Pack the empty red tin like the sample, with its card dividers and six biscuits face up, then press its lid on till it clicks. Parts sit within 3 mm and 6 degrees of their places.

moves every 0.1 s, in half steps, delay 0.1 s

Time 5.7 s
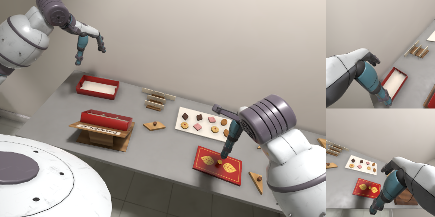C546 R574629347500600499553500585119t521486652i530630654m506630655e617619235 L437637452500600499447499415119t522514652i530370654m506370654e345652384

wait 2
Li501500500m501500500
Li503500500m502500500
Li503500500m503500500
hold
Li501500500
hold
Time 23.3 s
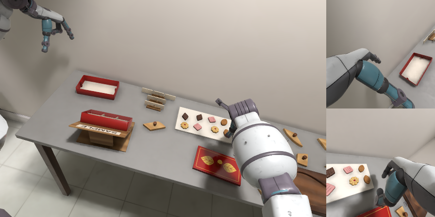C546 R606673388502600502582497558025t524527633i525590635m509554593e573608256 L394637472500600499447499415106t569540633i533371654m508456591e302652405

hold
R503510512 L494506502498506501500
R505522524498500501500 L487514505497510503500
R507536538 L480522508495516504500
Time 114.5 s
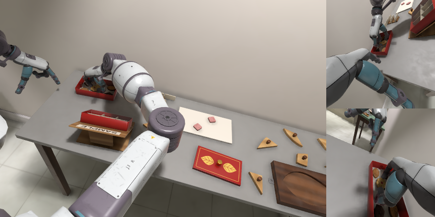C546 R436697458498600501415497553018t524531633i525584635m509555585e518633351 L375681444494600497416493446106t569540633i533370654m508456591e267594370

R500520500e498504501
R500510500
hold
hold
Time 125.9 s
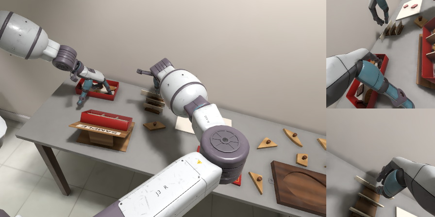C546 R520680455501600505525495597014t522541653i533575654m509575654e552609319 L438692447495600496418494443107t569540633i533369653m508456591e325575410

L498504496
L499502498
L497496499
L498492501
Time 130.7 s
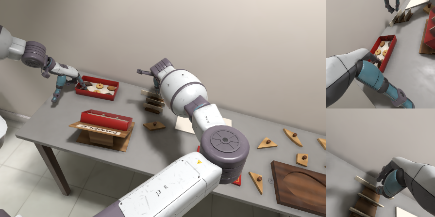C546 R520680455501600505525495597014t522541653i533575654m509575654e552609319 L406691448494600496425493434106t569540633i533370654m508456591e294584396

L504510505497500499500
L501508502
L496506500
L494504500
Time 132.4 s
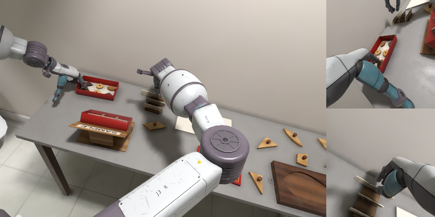C546 R520680455501600505525495597014t522541653i533575654m509575654e552609319 L407692449495600495425493434106t569540633i533370654m508456591e295584396

hold
hold
L499504498498498501500
L498504496498496501500
L498504494501496502500
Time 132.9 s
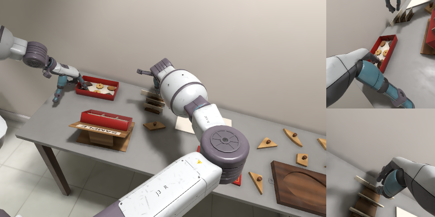C546 R520680455501600505525495597014t522541653i533575654m509575654e552609319 L407692449495600495426493433106t569540633i533370654m508456591e295584396

L498504494501496502500
hold
L499502498498498501500
L500496500
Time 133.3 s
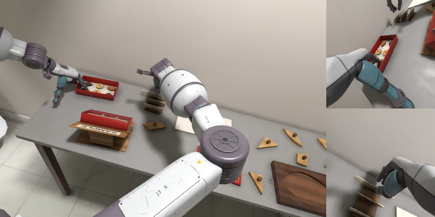C546 R520680455501600505525495597014t522541653i533575654m509575654e552609319 L407692448495600496428494431107t569540633i533369653m508456591e294585396

L500492500
L500492500
hold
hold
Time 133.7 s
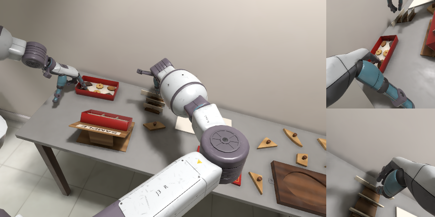C546 R520680455501600505525495597014t522541653i533575654m509575654e552609319 L407691448495600495428493431106t569540633i533370654m508456591e294584396

hold
L501496502
L503492503
L503492503
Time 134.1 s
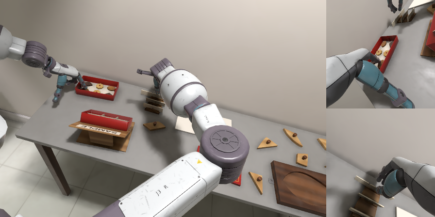C546 R520680455501600505525495597014t522541653i533575654m509575654e552609319 L407690449495600495428493431106t569540633i533370654m508456591e294583396

hold
hold
hold
L500508500
L500516500500502500500
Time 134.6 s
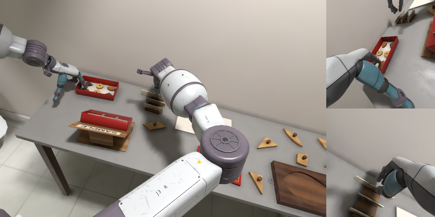C546 R520680455501600505525495597014t522541653i533575654m509575654e552609319 L407690449495600495428493431106t569540633i533370654m508456591e295583396

L500516500
L500512500
L499508498500498500500
L498506496498496501500
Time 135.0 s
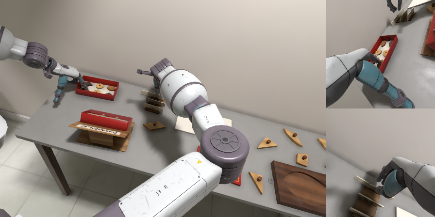C546 R520680455501600505525495597014t522541653i533575654m509575654e552609319 L407692449495600496427493432106t569540633i533370654m508456591e295584397

L498506496498496501500
L499504498499496503500
L497504499
L499502498
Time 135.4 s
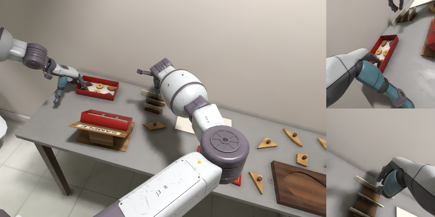C546 R520680455501600505525495597014t522541653i533575654m509575654e552609319 L407692448495600496429494429107t569540633i534369653m508456591e294585396

L499498498
L499494498
L500494500
L500496500
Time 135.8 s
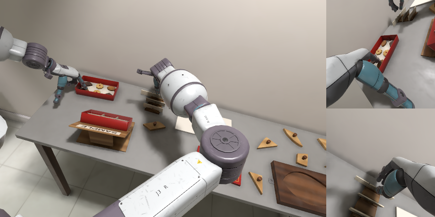C546 R520680455501600505525495597014t522541653i533575654m509575654e552609319 L407692448495600495430493429106t569540633i534370654m508456591e294584396

hold
hold
R500512500500502500500
R502524499
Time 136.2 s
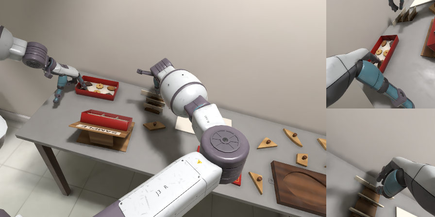C546 R520680455501600505525495597014t522541653i533575654m509575654e552609319 L407691448494600495430493429106t569540633i534370654m508456591e295584396

R503534501500502500500e498510505
R503536501500504500500
R500530500
R500524500
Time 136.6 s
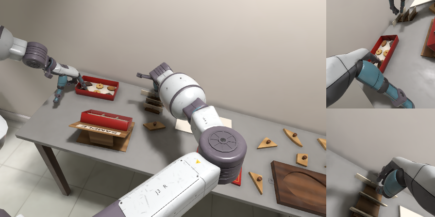C546 R520687455501600505527495596014t522541653i533575654m509575654e551612320 L407691448494600495430492429106t569540633i534370654m508456591e295584396

hold
hold
hold
hold
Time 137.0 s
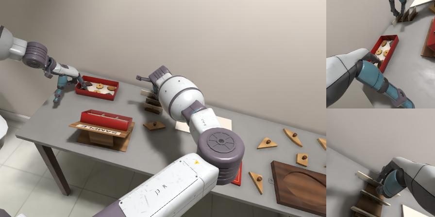C546 R520690455501600505527495596014t522541653i533575654m509575654e551614321 L407691448494600495430493429106t569540633i534370654m508456591e295584396

Rt500502500i500499500m500499500 L500490500t501500500
R500498500t500505500i500495500m500496500 L498478501
R500486500 L487466505
R499466498t500505500i500495500m500496500 L470464510
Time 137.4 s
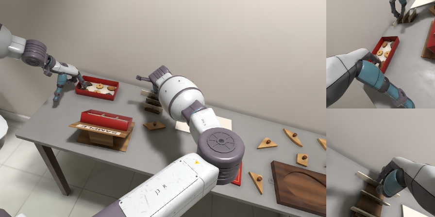C546 R520689455501600505527495596008t522544653i534573655m509572654e551614321 L406688448494600495430493429105t570538633i534370654m508456591e294583395

R499442498t500504500i500495500m500496500e500468496 L445474518t499501499
R494428500t500504500i500495500m500496500e497458497 L424486527e433548458
R463438504500498500500t499504500i500495500m500496501e489464509 L415492530e432560456
R431460507499496498500t499500500i500499500m500501500e480474521 L420492531t501500500e434570456
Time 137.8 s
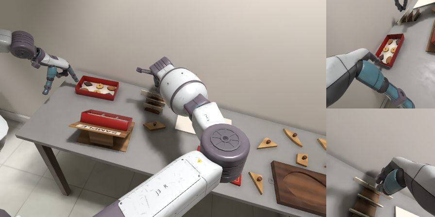C546 R519677455501600505527494596000t522549653i534567655m509568654e551608320 L393683453495600495430493429106t569539632i534370654m508456591e283589388

R416484506499494498500t500504499i500498499m500499499e475486530 L433496525t502500500e445574462
R414496507t501509497i499495498m500496498e474492530 L448496521e462554470
R412502508498496501500t501513496i499493498m500493498e471494534 L459496517t499500500e478522479
R403502507499494503500t501509498i499495499m500496499e466496538 L466494512e487506484
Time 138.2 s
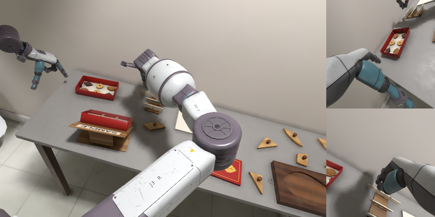C546 R498673457502600505523495597000t521553653i534564654m509565654e545603327 L379682458495600495429493430105t571538633i534370654m508456591e270605379

R397502508500494500500t500501500i500499500m499500500e463496541 L477496507e492504490
R393504507500494500500e459498543 L488498503t500501500
R393510507500494500500m500499500e455498544 Lt502500500
R395510508500494500500t500503499e452500546
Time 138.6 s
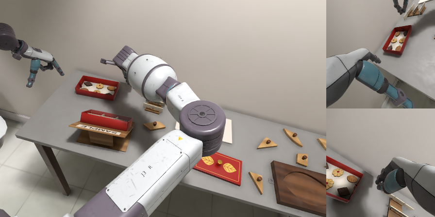C546 R478674458501600505519495598000t521552653i534564655m508566654e538603334 L376681459495600495430492429104t570537634i534370654m508456591e269606377

R395510508500494500500e451504544 Lt499503498
R395510506500494500500e445502546
R399512507500494500500t500502499e448502541
R407514506e451510538 Lt500501499
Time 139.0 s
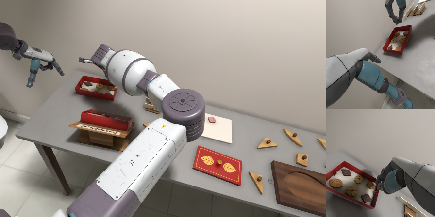C546 R453677460501600505514495599000t521552653i534564655m509565654e524603346 L376681459494600495430492429105t570539633i534370654m508456591e269605377

R424510505501496502500t500503499e460510529 Lt501501499
R446510505i499498499e468504522 Lt502500499
R468506502e481502512
R486502502500498500500 Lt499500501
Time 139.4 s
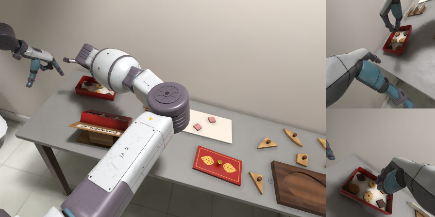C546 R440679461501600505513495599000t521552653i534564654m509565654e518604351 L376681459494600495430492429106t571539632i534370654m508456591e269605377

Lt500500501
hold
Lt498504498
R508500499503500501500i500499500 Lt498505498
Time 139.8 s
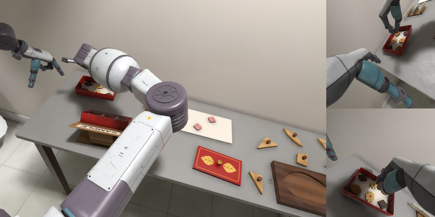C546 R439679461501600505512495599000t521552653i534564654m509565654e517605352 L376681459494600495430492429100t572534636i534370654m508456591e269605377

R521500498504502500500t500498500i500503500m500503500 Lt498505498
R541500494506502500500t500492500i501510501m500508500 Lt499504498
R564500493510504498500t500490500i501512501m500509500e547502468 Lt499505497
R581502491512504497500i500507500e555500460 Lt499505497
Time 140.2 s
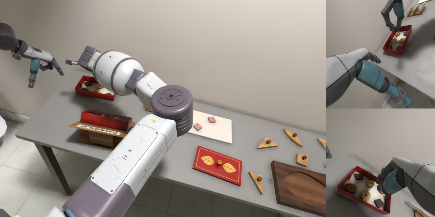C546 R446679460501600509513491599002t521548653i534570655m509570654e520605349 L376681459495600495430493429099t570533637i534370654m508456591e269605377

R593502490512504497500e561504453 Lt500504497
R598502492513506499500e563506448 L500500500t500503498
R600502491511506500500e560508447
R600502491506506500500e553506450
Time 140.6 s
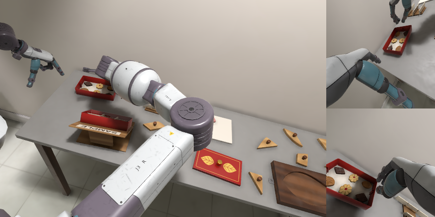C546 R469679459503598519517481597012t521542653i534574655m509574654e536607337 L376681459495600495430493429105t570538634i534370654m508456591e269606377

R603502492502506499500e547506452
R601502493498506501500e539500458
R601504493496506500500e533494460
R602500495494506500500e529494464
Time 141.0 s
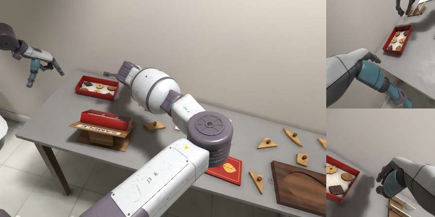C546 R489680457504598519521481596012t521542653i534574655m509574654e544607329 L376681459495600495430493429105t570538634i534370654m508456591e269606377

R602500495488506503500e524494469
R597502495486504503500e518492475
R587500497488504503500
R572502496490504502500
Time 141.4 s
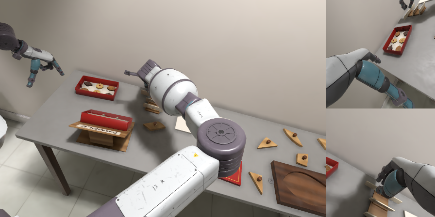C546 R510680455503599511525489596012t521542653i534574655m509574654e549605322 L376681459495600495430493429105t570538634i534370654m508456591e269605377

R551500498492504501500
R532500500494502500500
R513500499
hold
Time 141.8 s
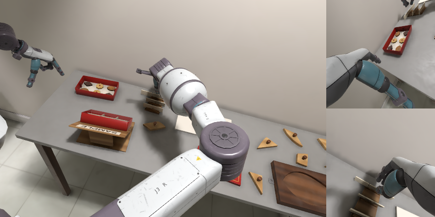C546 R520680455501600505526495596012t521542653i534574655m509575654e551606320 L376681459494600495430492429105t570538634i534370654m508456591e269605377

R500500500
hold
R500506500
R500518500
R503530501498502501500e498510505
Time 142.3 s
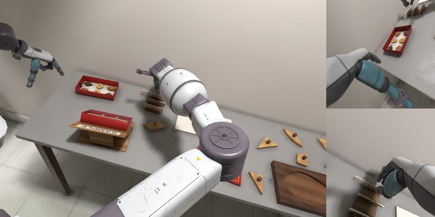C546 R520682455502600505526495596012t521542653i534574655m509574654e551607320 L376681459494600495430492429105t570538634i534370654m508456591e269605377

R503536501e498512505
R500532500500500500500e498510505
R498526501
R498518501
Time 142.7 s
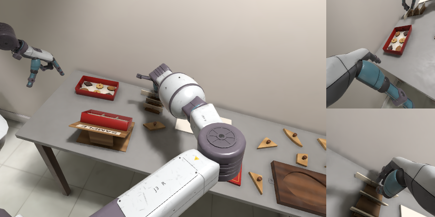C546 R520688455501600505527495596012t521542653i534574655m509574654e551609321 L376681459494600495430492429105t570538634i534370654m508456591e269605377

R499512498
hold
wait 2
Rt500503500i500497500m500497500
Rt500505500i500495500m500495500
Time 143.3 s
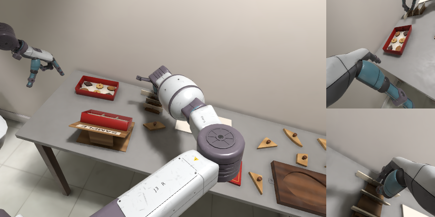C546 R520690455501600505527495596012t521542653i534574655m509574654e551610321 L376681459494600495430492429105t570538634i534370654m508456591e269606377

Ri500495500
Rt500504500i500494500m500495500
Rt500504500i500495500m500495500
Ri500499500m500498500
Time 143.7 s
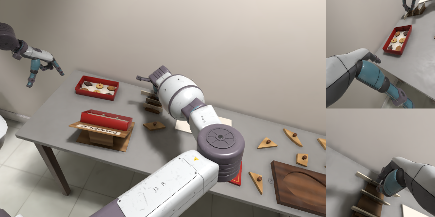C546 R520690455501600505527495596002t521547653i534569655m509569655e551610321 L376681459494600495430492429105t570538634i534370654m508456591e269605377

Rt500502499i499498499
Rt501506498i499496498m499498498
Rt501510496i498494497m499495497
Ri499494498
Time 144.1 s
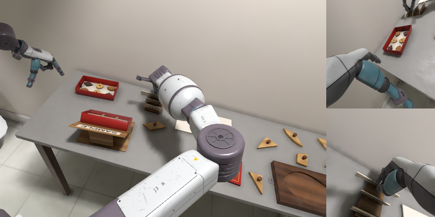C546 R520690455501600505527495596000t521548653i534567655m509568654e551610321 L376681459494600495430492429105t570538634i534370654m508456591e269605377

R500492500t501510497i499494498m500495498
R500478500
R498458501
R496440500
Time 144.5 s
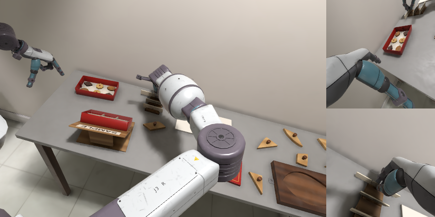C546 R520687455501600505527495596000t521548653i534567654m509568654e551608321 L376681459494600495430492429105t570538634i534370654m508456591e269605377

R475440502500498500500e493466503
R438464506500496500500e483472516
R406490508500496500500e472486533
R395502508500494500500e469492536
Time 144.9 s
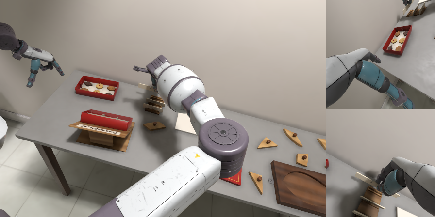C546 R514677455501600505526495596000t521548653i534567654m509568654e549604322 L376681459494600495430492429105t570538634i534370654m508456591e269605377

R398504509499494498500e465494540
R399504507500494500500e462496544
R397502508500494500500e461498542
R397502508500494500500e460498540
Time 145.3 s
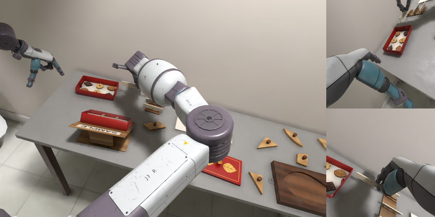C546 R489678457501600505521495598000t521548653i534567654m509568654e539602333 L376681459494600495430492429105t570538634i534370654m508456591e269606377

R397502508e457498542
R397502508500496500500e453500543
R398502509500494500500e450498542
R398502509501494502500e449498540
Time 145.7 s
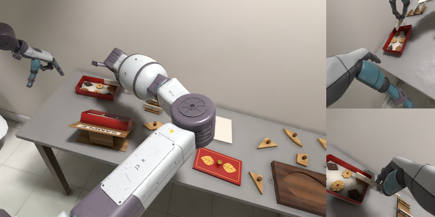C546 R466678459501600505518495598000t521548653i534567654m509568654e529602342 L376681459494600495430492429105t570538634i534370654m508456591e269605377

R403502507501494502500e451500538
R414504505500494500500e453504534
R429502505500496500500e459502527
R448502504e466500523
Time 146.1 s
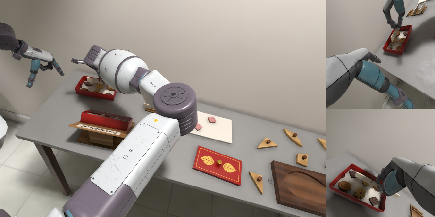C546 R446679461501600505513495599000t521548653i534567654m509568654e518602350 L376681459494600495430492429105t570538634i534370654m508456591e269605377

R467500503500498500500
hold
hold
hold
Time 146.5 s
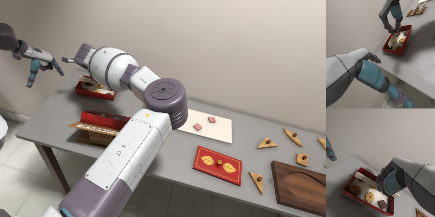C546 R440679461501600505512495599000t521548653i534567654m509568654e515602352 L376681459494600495430492429105t570538634i534370654m508456591e269605377

hold
R496504500500502500500
R496510500500504500500
R496518500500506500500
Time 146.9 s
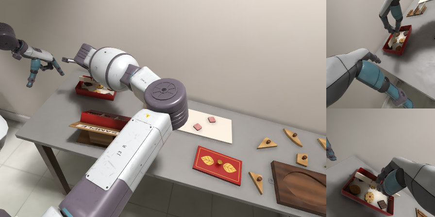C546 R439679461501600505513495599000t521548653i534567654m509568654e515602352 L376681459494600495430492429105t570538634i534370654m508456591e269605377

R498524501
R498526501499502498500
R500526500
R500526500
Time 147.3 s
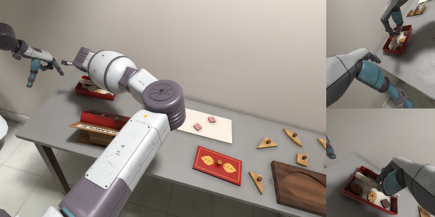C546 R439684461502600504516495599000t521548653i534567654m509568654e514606353 L376681459494600495430492429105t570538634i534370654m508456591e269605377

R500526500e497510503
R498520501e498504501
R498514501
hold
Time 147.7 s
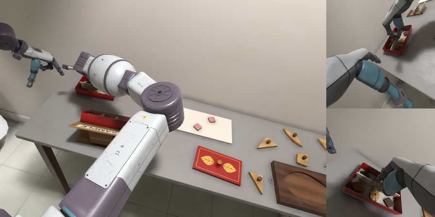C546 R439689461502600505516495599000t521548653i534567654m509568654e514607354 L376681459494600495430492429105t570538634i534370654m508456591e269605377

hold
hold
Rt501507498i499496499m499496498
R500498500t500503499i500499499m500499499
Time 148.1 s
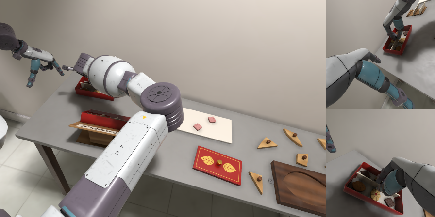C546 R439690461502600504516495599000t521548653i534567655m509568654e513608354 L376681459494600495430492429105t570538634i534370654m508456591e269606377

Rt500499500i500501500m500501500
hold
Rt500499500i500501500m500501500
Rt500499500i500501500m500501500
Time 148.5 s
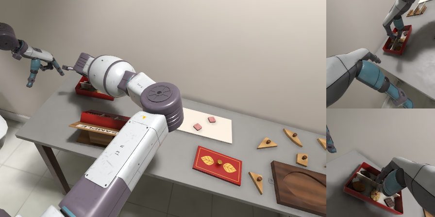C546 R439690461502600504516495599002t521547653i534568655m509569655e513608354 L376681459494600495430492429105t570538634i534370654m508456591e269606377

R500498500t500497500i500503500m500503500
R500494500t500495500i500506500m500505500
R502482499
R506470498
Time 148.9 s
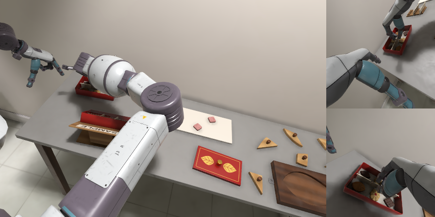C546 R439689461502600504516495599009t521543653i534572655m509573654e513607354 L376681459494600495430492429105t570538634i534370654m508456591e269606377

R524460495496502500500
R548462491491502499500e521470483
R575476487487502499500i499500500e536476472
R593492484484502498500e544490469
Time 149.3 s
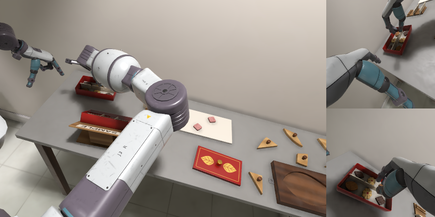C546 R446681460502600500517499599013t521542653i534575655m509575655e517603351 L376681459495600495430493429105t570538634i534370654m508456591e269606377

R603498482486504497500e547492466
R602500480488504496500e545494467
R599498479490504497500e549498461
R599500479495504498500e550498458
